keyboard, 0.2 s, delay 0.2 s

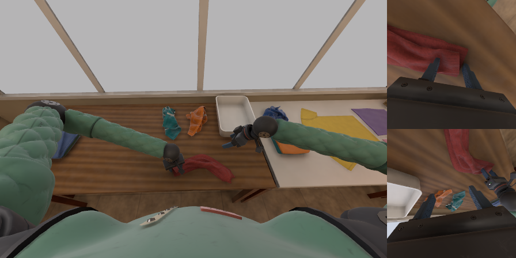R 186 578 366, -46 86 23, -61 -12 -78, 81. L -109 777 295, 1 100 0, -92 1 -39, 55. Base. Head 0 52. Camera 793, 0 79 61, 100 0 0

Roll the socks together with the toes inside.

L> d1 x8
